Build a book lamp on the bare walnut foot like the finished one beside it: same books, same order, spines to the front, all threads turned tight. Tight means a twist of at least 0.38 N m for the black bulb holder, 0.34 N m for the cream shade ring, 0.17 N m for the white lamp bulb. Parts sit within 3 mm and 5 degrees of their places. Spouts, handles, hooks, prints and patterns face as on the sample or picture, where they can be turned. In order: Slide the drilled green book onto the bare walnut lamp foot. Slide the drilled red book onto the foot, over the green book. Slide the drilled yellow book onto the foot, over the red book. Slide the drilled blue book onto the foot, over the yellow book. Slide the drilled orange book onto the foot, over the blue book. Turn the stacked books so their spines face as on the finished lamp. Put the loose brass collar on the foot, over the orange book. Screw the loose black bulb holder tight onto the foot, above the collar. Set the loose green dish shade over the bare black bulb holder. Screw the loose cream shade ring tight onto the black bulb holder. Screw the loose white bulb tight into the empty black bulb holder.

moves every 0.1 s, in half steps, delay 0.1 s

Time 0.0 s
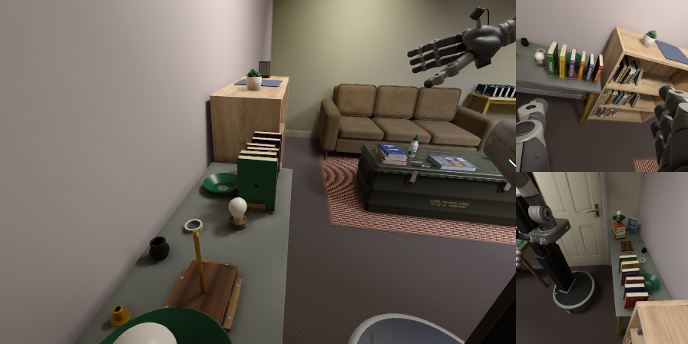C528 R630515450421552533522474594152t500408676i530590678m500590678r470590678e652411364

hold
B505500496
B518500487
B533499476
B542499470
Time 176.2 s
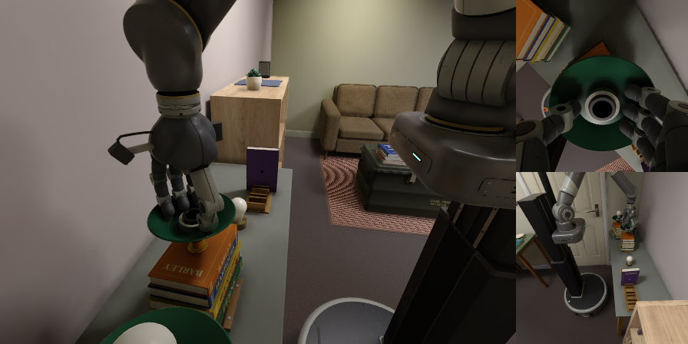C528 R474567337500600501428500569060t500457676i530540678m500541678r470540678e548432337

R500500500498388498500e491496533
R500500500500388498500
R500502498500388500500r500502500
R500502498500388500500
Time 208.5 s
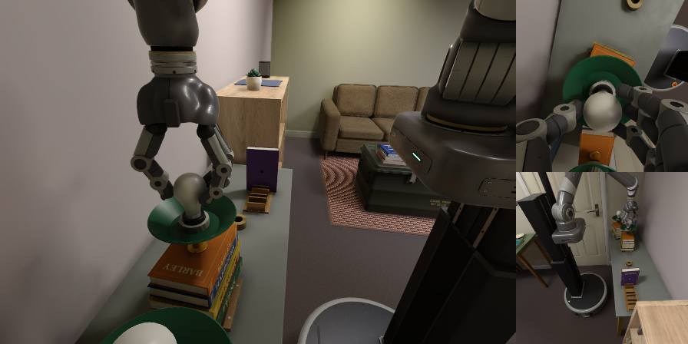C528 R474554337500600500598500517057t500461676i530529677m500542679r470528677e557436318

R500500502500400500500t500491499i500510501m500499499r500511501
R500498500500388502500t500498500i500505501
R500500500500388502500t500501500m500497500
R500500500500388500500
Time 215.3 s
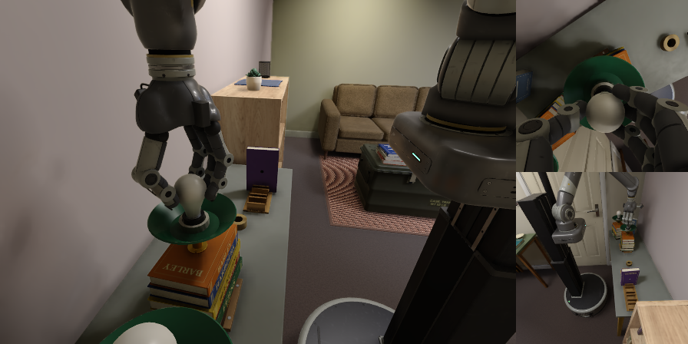C528 R473555336500600500573500568047t500468675i530522677m500539678r470523677e555431327

R501498504500594500500t500501500i500499500m500499500r500499500
R503498503500576500500t500499500i500501500m500501500r500501500
R507498503500554500500t500498500i500503500m500502500r500503500
R509498502t500497500i500504500m500503500r500504500
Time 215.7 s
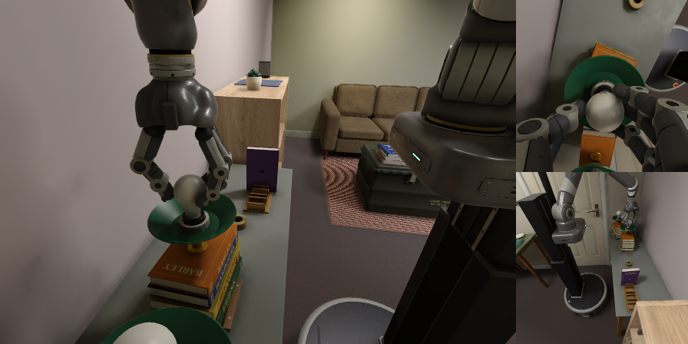C528 R473554337499600500600501509051t500466676i530523677m500540679r470524677e557436318

R507500503500490500500t500494499i500512500m500507499r500511500
R505500503500452500500t500491500i500516501m500507500r500514501
R502500502500416500500t500491500m500503500r500512501
R500500500500394500500t500494500m500498500
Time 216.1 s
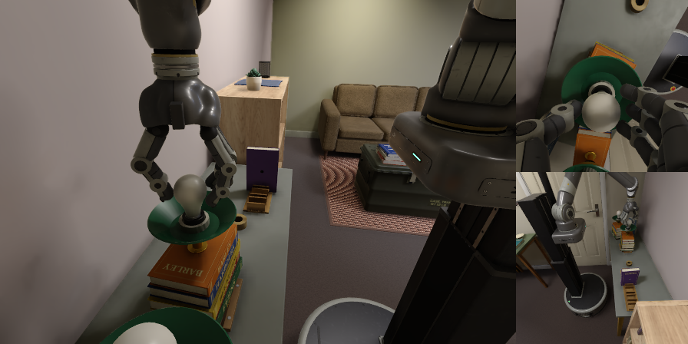C528 R474554337500600499596501528065t500458676i530536678m500546678r470536678e557435319

R500500500500388500500t500499500i500503500m500495500r500504500
R498498500500388500500
R498498500500388500500t500502500i500501500
R498498500500388502500
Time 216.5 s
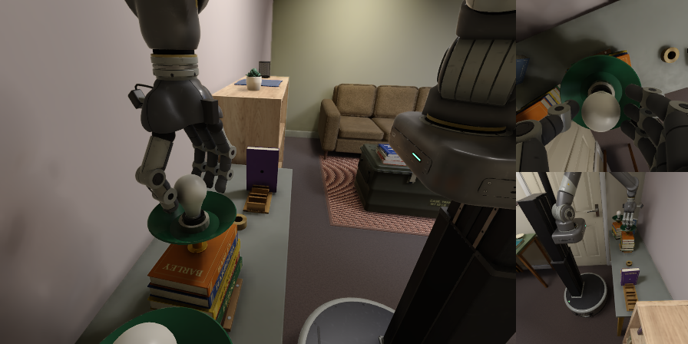C528 R474554337500600500542500591065t500455676i530541678m500542678r470542678e556430330

R500500500500388500500
R500500500500388500500
R500500500500388500500
R500500502500390500500
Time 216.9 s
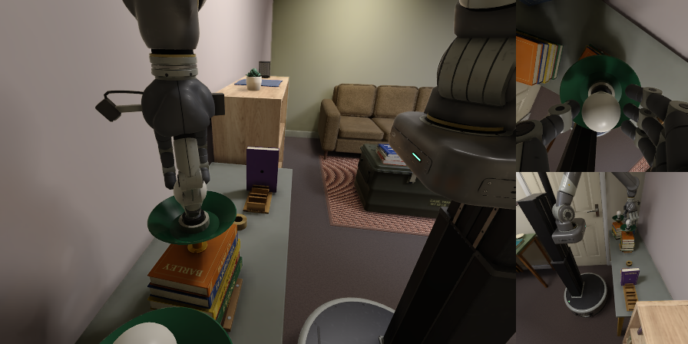C528 R473554337500600500457500590063t500456676i530541678m500542678r470542678e554428338

R500500500500392500500
R500500500500394500500
R500498500500394500500
R500498500500394500500
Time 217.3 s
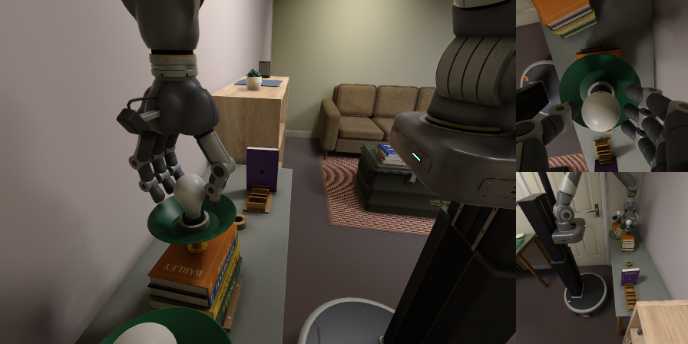C528 R473554337500600500404500529063t500456676i530541678m500542678r470542678e553426346

R500500500500394500500
R500502500500394500500
R502500500500394500500
R502500500500394500500e496500519
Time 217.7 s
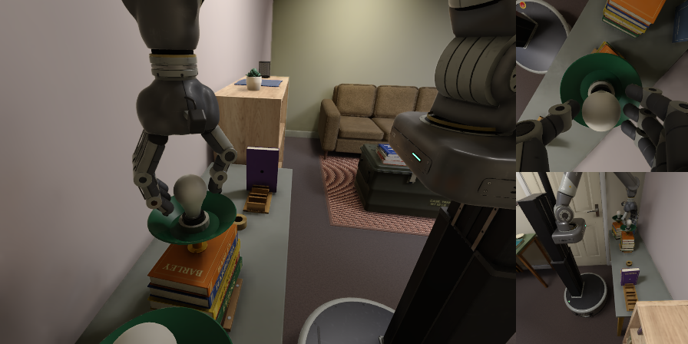C528 R473554337500600500414500449063t500456676i530541678m500542678r470542678e551426352

R500500500500394500500
R500500498500394500500
R500500500500394500500
R502500502500394500500
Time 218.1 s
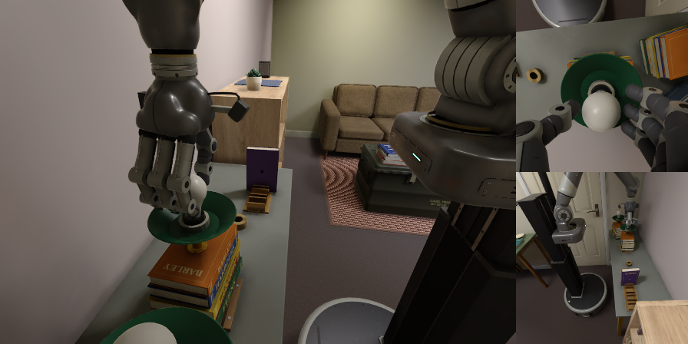C528 R474554337500600500480500402063t500456676i530541678m500542678r470542678e550426357

R502500502500394500500
R500500500500394500500
R500500500500400500500
R500500502500410500500t500502500i500498500m500498500r500499500
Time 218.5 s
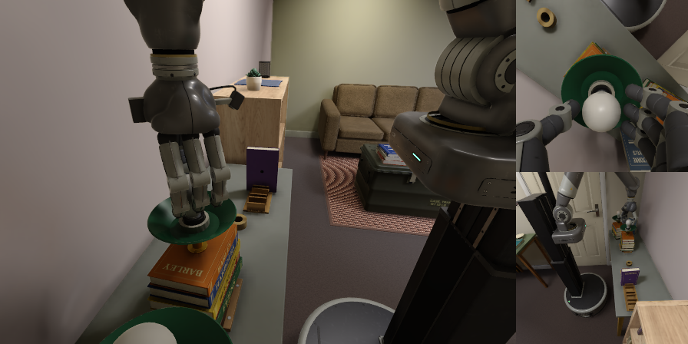C528 R474554337500600500558500418063t500456676i530541678m500542678r470542678e549426364

R498500502500430502500t500510500i500490500m500489500r500490500
R495498503500454502500t500512500i500488500m500488500r500488500
R495498503500476500500t500512500i500488500m500487500r500488500
R495500503500492500500t500501499i500500499m500497499r500501500
